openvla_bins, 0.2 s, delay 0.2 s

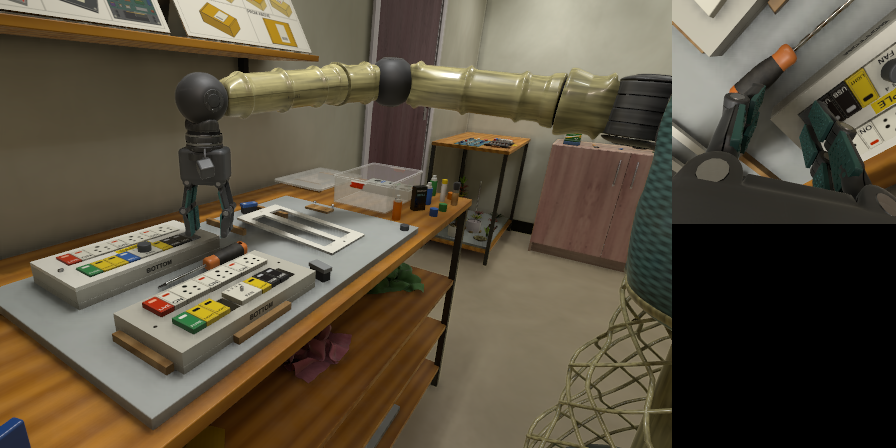R -243 0 772, -5 94 34, -100 -5 -2, 52. Base. Camera 1138, 5 -94 -34

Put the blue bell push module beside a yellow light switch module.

129 115 164 128 112 122 118 128 128 128
